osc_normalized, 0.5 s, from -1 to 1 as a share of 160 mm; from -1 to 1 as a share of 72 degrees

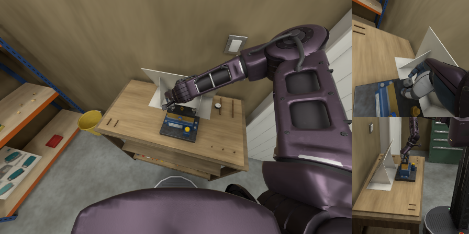R 486 26 192, 1 0 -100, 88 47 1, 19, tips 13 18 105, 13 61 105, 5 37 62, -9 34 56, -18 32 50. Base. Head 0 57. Camera 121 -1 654, 54 0 -84, 0 -100 0

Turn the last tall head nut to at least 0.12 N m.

[0.000, 0.006, 0.003, 0.000, 0.000, 0.000, 0.79, 0.001, 0.054, 0.003, -0.003, -0.041, 0.001, 0.000, 0.000, 0.000, 0.000, 0.000, 0.000, 0.000, 0.000, 0.000, 0.000, 0.000, 0.000, 0.000, 0.000]
